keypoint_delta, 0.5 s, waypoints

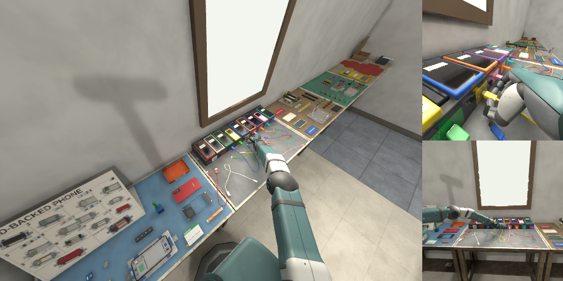R 286 810 689, -39 79 47, 71 -7 70, 3, tips 18 34 106, 18 60 108, 6 45 62. Base. Head 52 50. Camera 825, 0 77 64, 100 0 0

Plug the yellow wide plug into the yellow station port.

R499501501503498506497499499t502521487i504480487m500499501
